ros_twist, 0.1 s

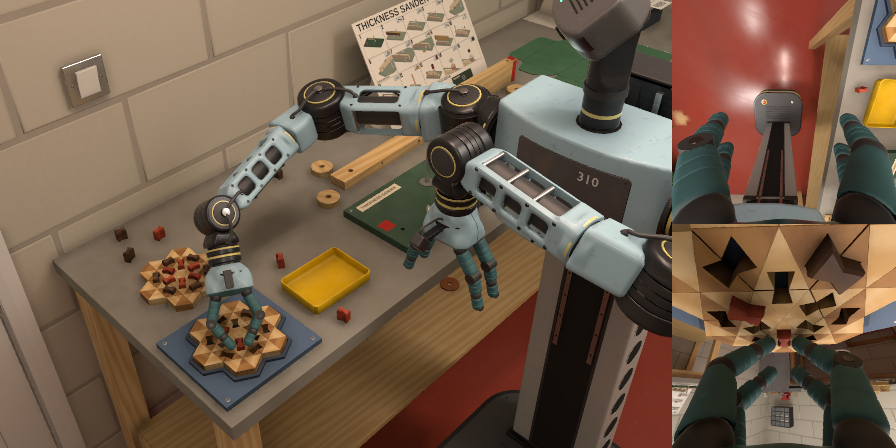R 555 -335 55, 34 57 -75, -86 51 1, 16, tips 19 -16 131, 19 16 131, -19 16 131, -19 -16 131. L 345 -51 245, 0 0 -100, 0 -100 0, 112, tips 19 66 131, 19 -66 131, -19 -66 131, -19 66 131. Base. Camera 1040 441 1001, -54 -58 -61, -71 70 -3

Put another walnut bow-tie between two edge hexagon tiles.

right_twist: {linear: {x: -0.035, y: -0.071, z: 0.074}, angular: {x: -0.09, y: 0.02, z: -0.26}}
right_gripper: {position: 0.015}
right_thumb: {thumb_x: 0.000, thumb_y: 0.000, thumb_z: 0.000}
right_index: {index_x: 0.000, index_y: 0.000, index_z: 0.000}
right_middle: {middle_x: 0.000, middle_y: 0.000, middle_z: 0.000}
right_ring: {ring_x: 0.000, ring_y: 0.000, ring_z: 0.000}
left_twist: {linear: {x: 0.000, y: 0.000, z: 0.000}, angular: {x: 0.00, y: 0.00, z: 0.00}}
left_gripper: {position: 0.112}
left_thumb: {thumb_x: 0.000, thumb_y: 0.000, thumb_z: 0.000}
left_index: {index_x: 0.000, index_y: 0.000, index_z: 0.000}
left_middle: {middle_x: 0.000, middle_y: 0.000, middle_z: 0.000}
left_ring: {ring_x: 0.000, ring_y: 0.000, ring_z: 0.000}
cmd_vel: {linear: {x: 0.000, y: 0.000}, angular: {z: 0.00}}
